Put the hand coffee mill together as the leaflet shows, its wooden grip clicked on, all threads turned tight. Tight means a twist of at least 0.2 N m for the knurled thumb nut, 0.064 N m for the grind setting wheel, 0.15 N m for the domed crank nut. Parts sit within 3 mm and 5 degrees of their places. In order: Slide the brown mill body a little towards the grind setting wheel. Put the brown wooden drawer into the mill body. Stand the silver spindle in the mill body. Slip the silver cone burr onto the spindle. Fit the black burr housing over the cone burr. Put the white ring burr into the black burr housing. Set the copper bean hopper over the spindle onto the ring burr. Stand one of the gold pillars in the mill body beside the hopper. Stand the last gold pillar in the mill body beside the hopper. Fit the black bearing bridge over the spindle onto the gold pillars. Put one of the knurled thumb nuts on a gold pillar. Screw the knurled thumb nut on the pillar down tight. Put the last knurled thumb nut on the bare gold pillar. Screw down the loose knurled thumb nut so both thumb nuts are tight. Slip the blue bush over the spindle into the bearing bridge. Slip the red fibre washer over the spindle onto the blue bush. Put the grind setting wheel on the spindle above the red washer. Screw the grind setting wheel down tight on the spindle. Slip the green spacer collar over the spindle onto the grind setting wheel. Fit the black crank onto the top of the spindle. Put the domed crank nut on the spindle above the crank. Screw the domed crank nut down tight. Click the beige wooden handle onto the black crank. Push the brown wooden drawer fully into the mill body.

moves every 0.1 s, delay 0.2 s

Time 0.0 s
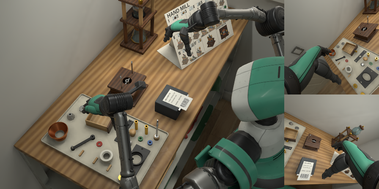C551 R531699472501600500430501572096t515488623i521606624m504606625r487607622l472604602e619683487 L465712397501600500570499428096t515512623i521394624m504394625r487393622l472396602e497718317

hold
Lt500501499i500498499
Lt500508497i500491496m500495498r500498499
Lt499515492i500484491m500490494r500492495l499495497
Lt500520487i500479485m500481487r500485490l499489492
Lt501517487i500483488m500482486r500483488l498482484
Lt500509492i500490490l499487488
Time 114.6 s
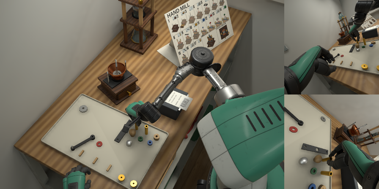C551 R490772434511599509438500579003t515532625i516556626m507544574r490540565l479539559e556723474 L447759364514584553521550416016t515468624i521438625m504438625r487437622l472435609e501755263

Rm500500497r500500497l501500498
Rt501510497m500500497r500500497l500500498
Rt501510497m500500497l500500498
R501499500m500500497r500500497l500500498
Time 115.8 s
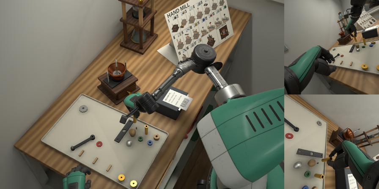C551 R485756441511599509438500578003t515533624i516556626m507545563r490541557l478541552e558717474 L447759364514584553521550416016t515468624i521438625m504438625r487437622l472435609e501755263

R474470541500499500500
R474471541501498500500
R473470541501498501500
R473470541501498501500
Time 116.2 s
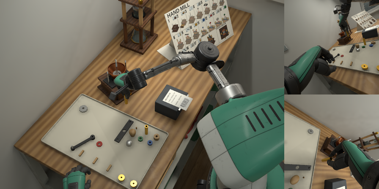C551 R475744458512599508437501577003t515533624i516556626m507545563r490543556l478542551e558715474 L447759364514584553521550416016t515468624i521438625m504438625r487437622l472435609e501755263

R474471541e488489492
R474473539501499501500e487487489
R477480535501499501500
R481490529
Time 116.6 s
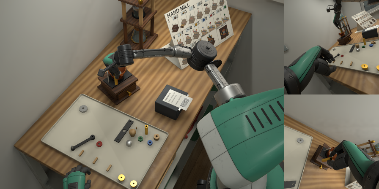C551 R465733473511599509435501576003t515533624i516556626m507545563r490543556l478542551e553710470 L447759364514584553521550416016t515468624i521438625m504438625r487437622l472435609e501755263

R487499519501499501500
R493506510
R498507504
R499504501
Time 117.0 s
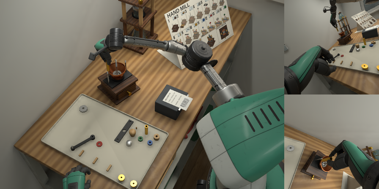C551 R458731484511599509434500575003t515533624i516556626m507545563r490543556l478542551e550710468 L447759364514584553521550416016t515468624i521438625m504438625r487437622l472435609e501756263

hold
hold
hold
hold
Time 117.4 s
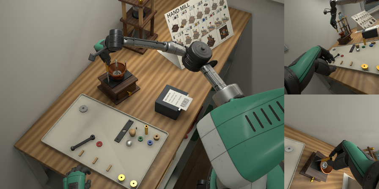C551 R458732484510599509434500575003t515533624i516556626m507545563r490543556l478542551e550710468 L447759364514584553521550416016t515468624i521438625m504438625r487437622l472435609e501756263

R501500500
R500502501
R499504502
R499505502
R499505501
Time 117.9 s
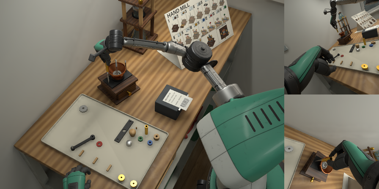C551 R458733484510599509434500575003t515533624i516556626m507545563r490543556l478542551e550711468 L447759364514584553521550416016t515468624i521438625m504438625r487437622l472435609e501756263

R500505500
R500505500
R501504500
hold
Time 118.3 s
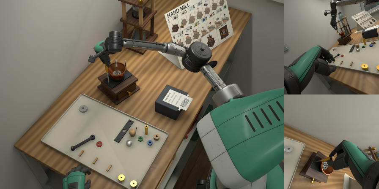C551 R457735485510599510434499575003t515533624i516556626m507545563r490543556l478542551e550712469 L447759364514584553521550416016t515468624i521438625m504438625r487437622l472435609e501756263

hold
hold
R500503499
R500507500
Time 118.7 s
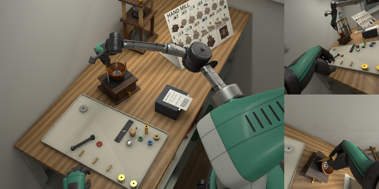C551 R458736485510599510434499575003t515533624i516556626m507545563r490543556l478542551e550712469 L447759364514584553521550416016t515468624i521438625m504438625r487437622l472435609e501756263

R500513500
R500517500
R500520499
R500520500
